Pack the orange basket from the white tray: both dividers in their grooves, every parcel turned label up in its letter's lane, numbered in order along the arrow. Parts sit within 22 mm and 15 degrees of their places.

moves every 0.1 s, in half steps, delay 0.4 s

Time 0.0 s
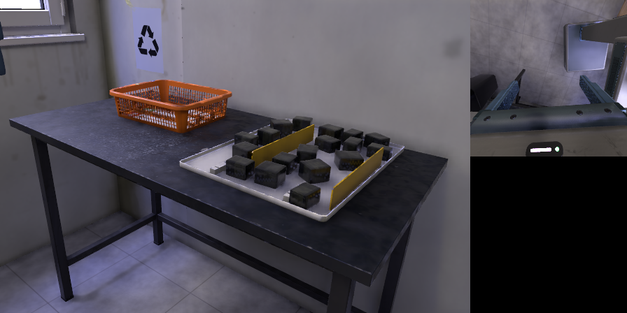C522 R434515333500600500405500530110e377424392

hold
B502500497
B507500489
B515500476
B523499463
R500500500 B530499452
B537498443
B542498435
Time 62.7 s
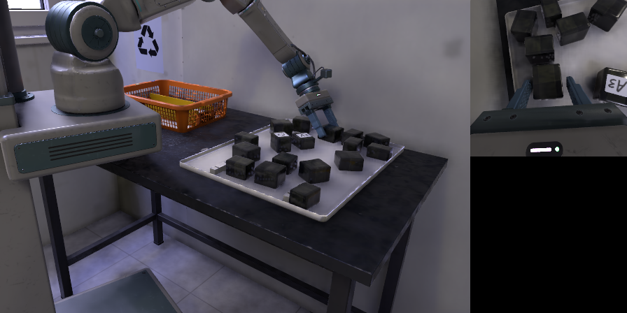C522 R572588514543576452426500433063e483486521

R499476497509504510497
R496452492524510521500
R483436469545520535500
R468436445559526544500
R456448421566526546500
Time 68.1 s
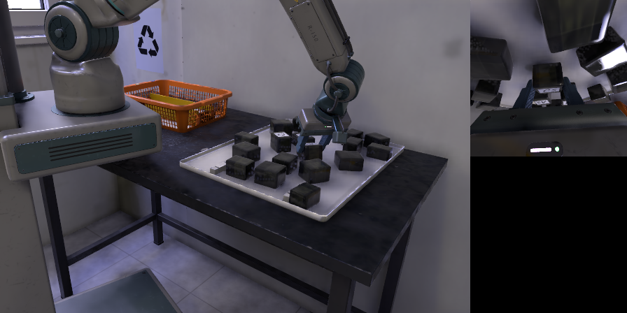C522 R548585472487582556402499478048e500471428

R498502499497500501510
R497504501482500498500
R497504503460500493500
R498500506439500487500
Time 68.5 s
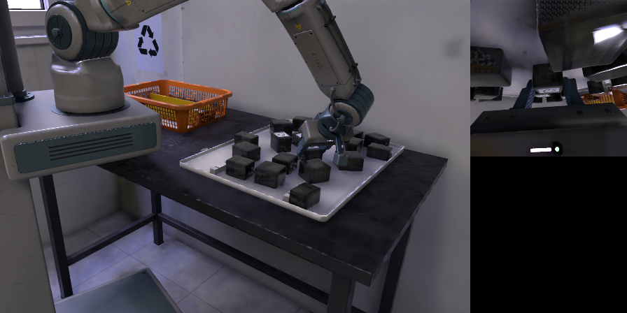C522 R548586473485571569402500478048e501479420

R499500502423500484500
R501498503419498482500
R501496503423498484500e475452682
R501496503445500487500
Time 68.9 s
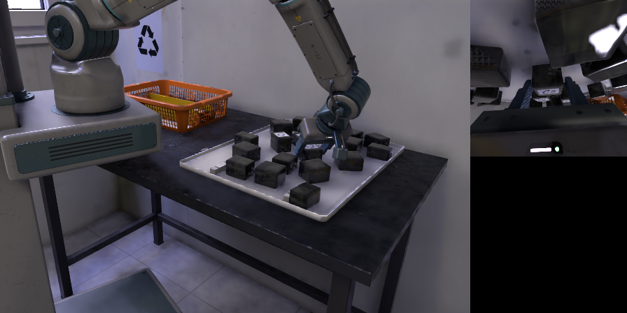C522 R548587473486579559402499478058e501474426

R503498499473500493500
R501500496
hold
R500498500
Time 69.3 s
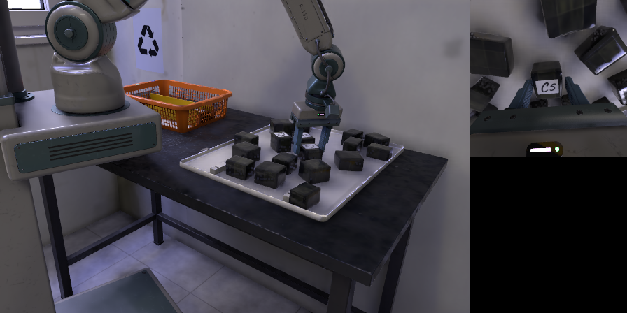C522 R548587474496599511403499478058e497459460

R499468502
R500424500
R517392493486504497500
R538388483466512494500
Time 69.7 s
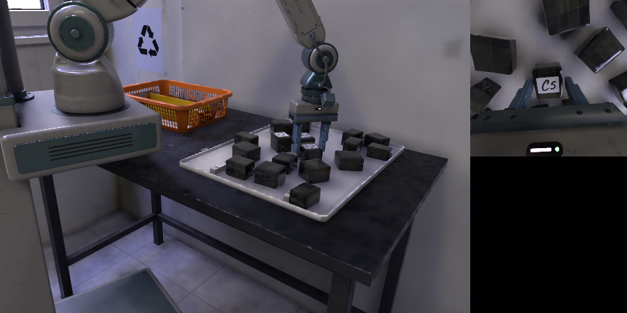C522 R548586473500600500402500478058e495458468

R569438473441518492500
R593500463419524491500e541602633
R595546463416524492500e565650624
R578558472432520493500e560656591
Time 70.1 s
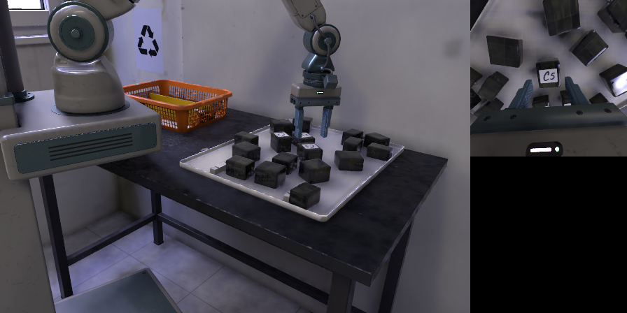C522 R549574473500600497402500479058e489451469

R545544480459512496500
R518524489
R505506498494500500500
R498500499498500499500
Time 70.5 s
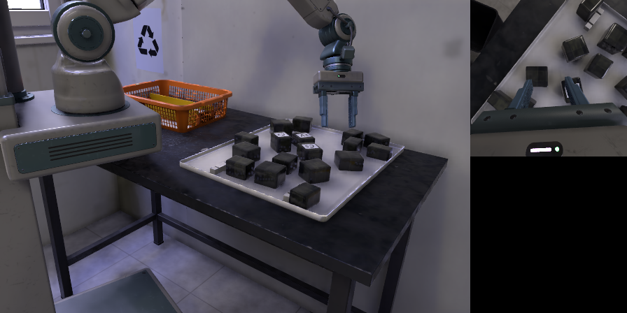C522 R566569467502587451400499494058e494466491

R500502500498500499513
hold
hold
R500520500
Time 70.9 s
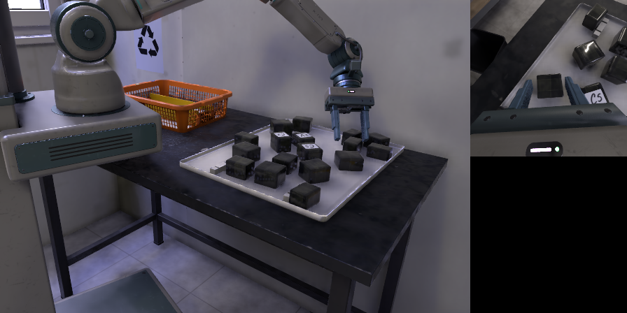C522 R571574464500577436400500500058e499481497

R501552498
R499568497
R501562498
R500540500501500498500
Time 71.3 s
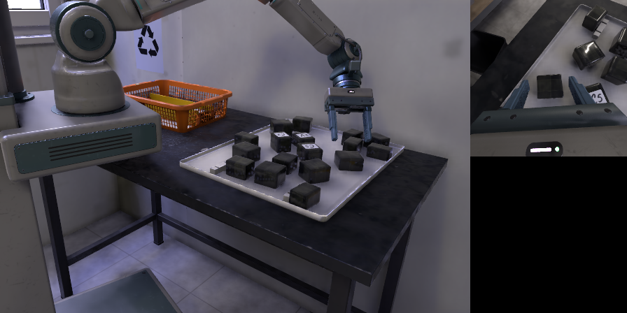C522 R571575464500576435400500500071e499481498

R500520500
hold
hold
R500500500500500500483
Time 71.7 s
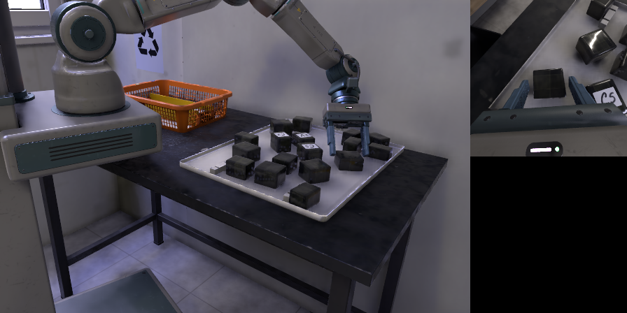C522 R572586464500576435400500500071e501489498

hold
hold
hold
R500492500504500499500
